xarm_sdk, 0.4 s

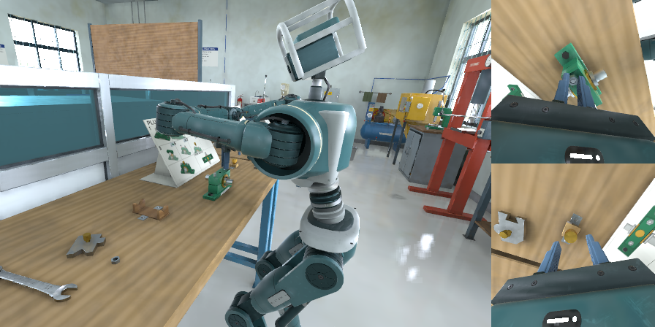R 463 -303 78, 1 0 -100, 72 69 0, 49. L 360 -40 100, 0 1 -100, -76 65 1, 16. Base. Camera -109 756 412, 41 -86 -31, -89 -44 6
right.set_servo_cartesian([463.4, -303.0, 78.4, 179.7, 0.2, 134.0])
right.set_gripper_position(379)
left.set_servo_cartesian([360.3, -39.6, 100.0, 179.5, 0.6, -130.2])
left.set_gripper_position(124)
base.move(0.0, 0.0, 0.0)

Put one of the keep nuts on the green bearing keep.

right.set_servo_cartesian([463.1, -302.8, 78.7, 179.7, 0.2, 134.0])
left.set_servo_cartesian([360.3, -39.6, 99.0, 179.2, -0.3, -180.6])
left.set_gripper_position(7)
base.move(-0.1, 0.0, 0.0)
